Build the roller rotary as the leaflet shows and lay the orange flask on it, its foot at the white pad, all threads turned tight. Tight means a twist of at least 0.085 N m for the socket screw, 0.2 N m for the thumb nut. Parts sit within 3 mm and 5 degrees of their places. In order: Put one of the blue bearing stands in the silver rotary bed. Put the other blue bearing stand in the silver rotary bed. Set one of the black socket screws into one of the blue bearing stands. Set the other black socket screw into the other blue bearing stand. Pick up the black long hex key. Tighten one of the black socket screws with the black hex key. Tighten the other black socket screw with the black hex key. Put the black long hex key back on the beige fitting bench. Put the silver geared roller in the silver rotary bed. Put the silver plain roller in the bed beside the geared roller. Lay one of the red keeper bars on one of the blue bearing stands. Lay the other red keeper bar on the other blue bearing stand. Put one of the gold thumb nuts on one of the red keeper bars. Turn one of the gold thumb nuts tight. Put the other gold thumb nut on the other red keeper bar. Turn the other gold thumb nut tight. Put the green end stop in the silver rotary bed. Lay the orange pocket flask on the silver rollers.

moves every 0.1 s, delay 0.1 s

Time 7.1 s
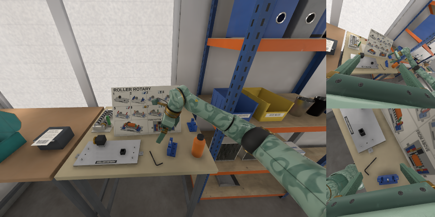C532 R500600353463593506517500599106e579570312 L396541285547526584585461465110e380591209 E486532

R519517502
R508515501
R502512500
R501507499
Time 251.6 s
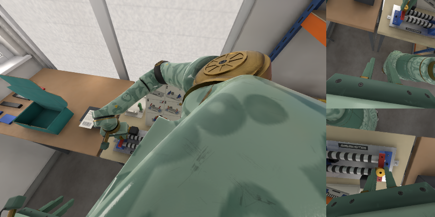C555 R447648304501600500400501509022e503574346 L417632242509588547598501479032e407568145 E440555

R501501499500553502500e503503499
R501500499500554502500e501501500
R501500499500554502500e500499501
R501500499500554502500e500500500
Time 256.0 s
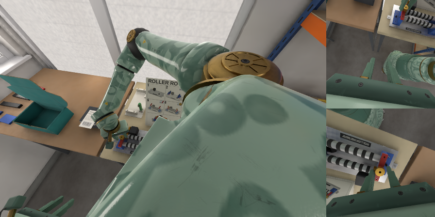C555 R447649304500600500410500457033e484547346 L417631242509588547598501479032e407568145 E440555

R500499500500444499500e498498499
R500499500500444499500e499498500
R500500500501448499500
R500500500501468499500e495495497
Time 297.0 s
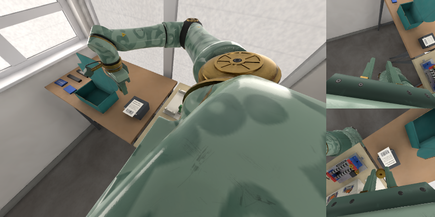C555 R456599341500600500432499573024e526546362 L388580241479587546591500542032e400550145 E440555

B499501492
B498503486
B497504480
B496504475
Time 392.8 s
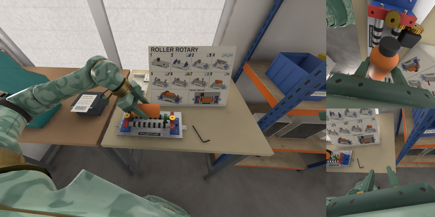C549 R596553289490582556599500516034e635530198 L487595325553585497508499600055e392565301 E520549

L501503499
hold
hold
hold
hold
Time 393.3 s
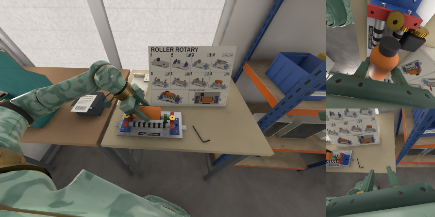C549 R596553289490582556599500516034e635530198 L488598324553585497507499600055e392567301 E520549

L500501500
L500503500
L501504500
L501505500
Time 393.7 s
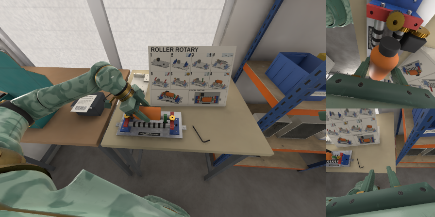C549 R596553289490582556599500516034e635530198 L488599324553585497507499600055e392567301 E520549

L501505499499500501500
L502505499
L502504500
L502504500500499500500
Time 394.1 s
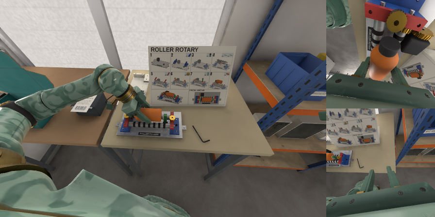C549 R596553289490582556599500516034e635530198 L489601324552585496507500600055e393568301 E520549

L501505499
L501505499
L501505500
L502504500
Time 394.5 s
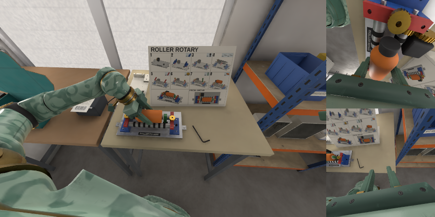C549 R596553289490582556599500516034e635530198 L490604324552585497506500600055e394570301 E520549

L499499500
hold
hold
hold
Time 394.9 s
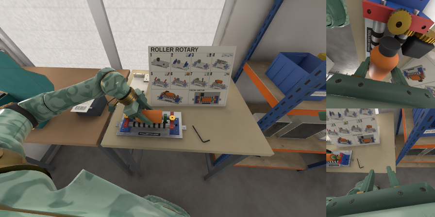C549 R596553289490582556599500516034e635530198 L489604324552585497506500600055e394570300 E520549

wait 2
L500499500
L500498500
hold
L501499499
hold
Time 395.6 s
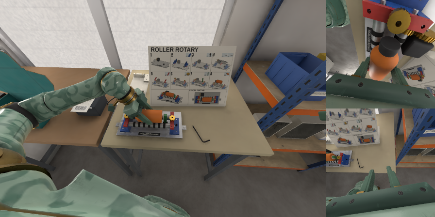C549 R596553289490582556599500516034e635530198 L489604324552585497506500600055e394569301 E520549

L501499500
L501500500
hold
hold
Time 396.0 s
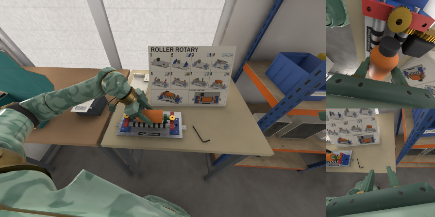C549 R596553289490582556599500516034e635530198 L490604324552585497506500600055e394570301 E520549

hold
L500500500500500500517
hold
hold
hold
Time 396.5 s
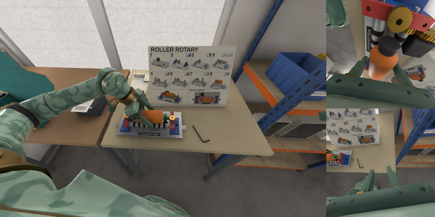C549 R596553289490582556599500516034e635530198 L490604325552585497506500600072e394570301 E520549

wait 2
L499489499
L499476499
L499465499
L498459500
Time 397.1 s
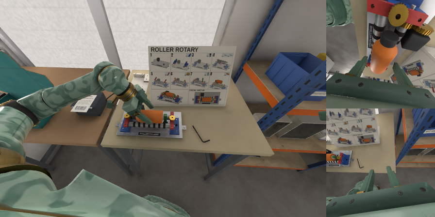C549 R596553289490582556599500516034e635530198 L490597324552585497506500600072e394568302 E520549

L495457500
L494460499
L495470500
L496480500
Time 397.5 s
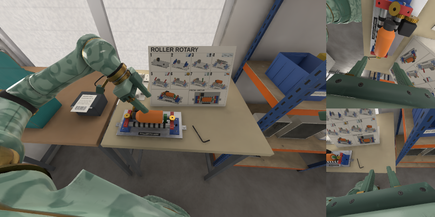C549 R596553289490582556599500516034e635530198 L488579325552586497506500600072e395561306 E520549

L498488500
L499493500
hold
hold
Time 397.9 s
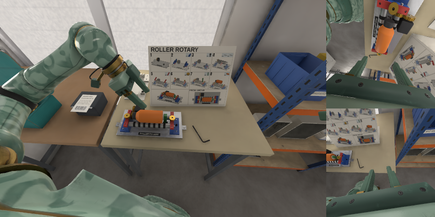C549 R596553289490582556599500516034e635530198 L487575325552586497506500600072e395558307 E520549

hold
hold
hold
hold
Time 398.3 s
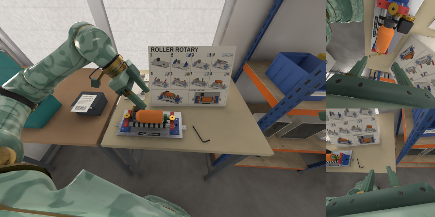C549 R596553289490582556599500516034e635530198 L487575325552586497506500600072e395558307 E520549

hold
hold
hold
hold
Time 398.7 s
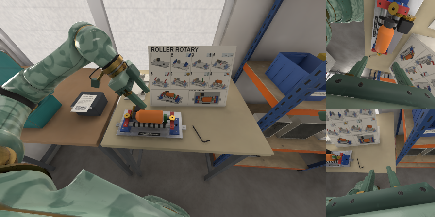C549 R596553289490582556599500516034e635530198 L487575325552586497506500600072e395558307 E520549

done
